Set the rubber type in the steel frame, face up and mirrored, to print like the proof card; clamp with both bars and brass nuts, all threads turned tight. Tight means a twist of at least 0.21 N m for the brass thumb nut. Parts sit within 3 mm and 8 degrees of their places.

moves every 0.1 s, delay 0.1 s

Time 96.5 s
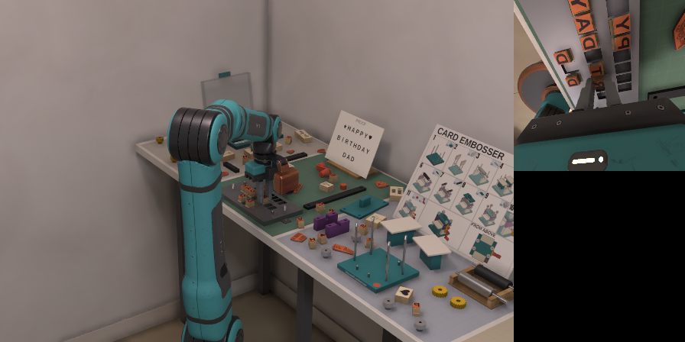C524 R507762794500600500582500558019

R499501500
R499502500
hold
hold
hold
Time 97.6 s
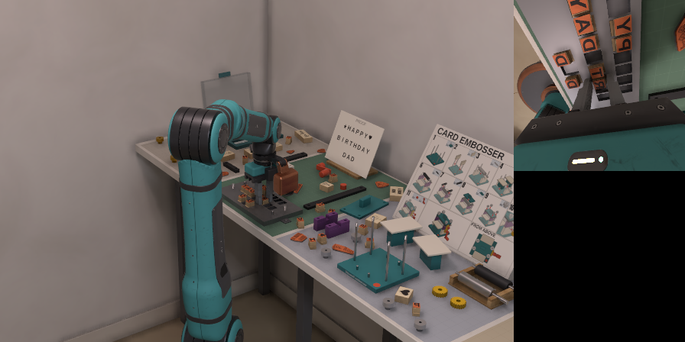C524 R507763794500600500582500558027

hold
R500482501
R498466505500498500500
R492454522501493500500
R485456541500486500500
R479469561500479500500
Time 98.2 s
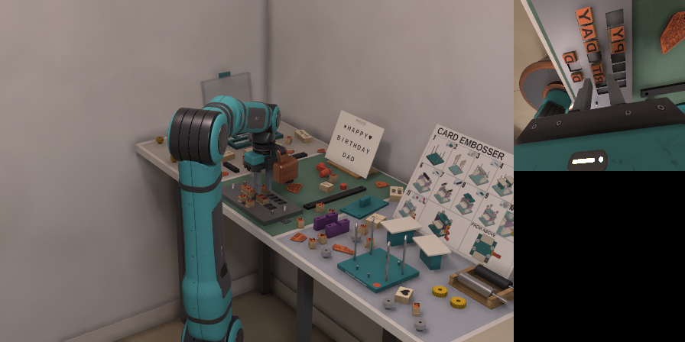C524 R506753798500600500579500561027

R475484573500473500500
R473494578500469501500
R471498580500466501500
R471499581501464501500
R471500581501462500500
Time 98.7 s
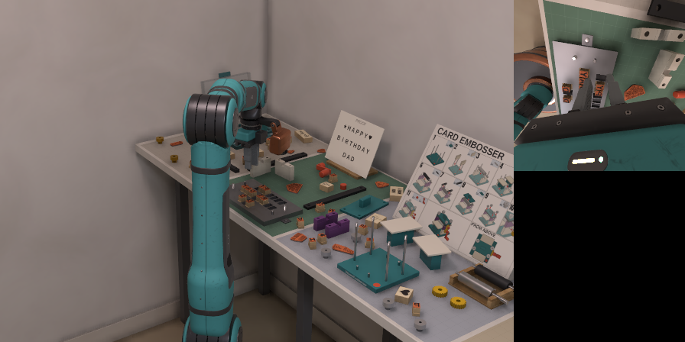C524 R496748827500600499550501587027

R472500581501461500500
R472500581501460500500
R472500581501460501500
R472500581501459501500
R472500581500460501500
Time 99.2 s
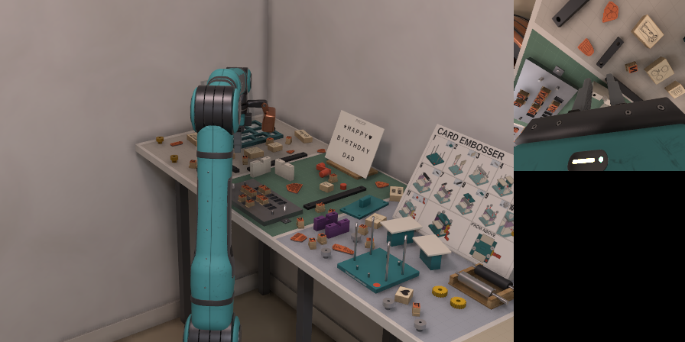C524 R485747860500600500498500600027

R472500581500462500500
R472500581501464500500
R472500580501466501500
R473502579501470501500
R474505575501474501500
